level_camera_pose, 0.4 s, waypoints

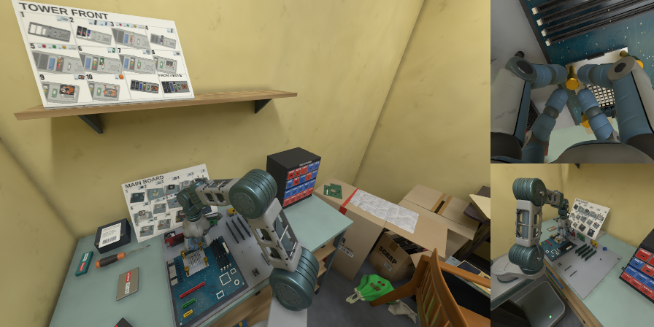R -200 650 460, 0 100 0, -54 0 -84, 24, tips 0 -21 157, 22 0 157, 0 21 157, -22 0 157. Base. Camera 739, 0 48 88, 100 0 0
R450662365500600500446500416024t500500500i500500500m500500500r500500500 B500500500

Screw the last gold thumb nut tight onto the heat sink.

R450662365500600500533500406024m500499500r501500500
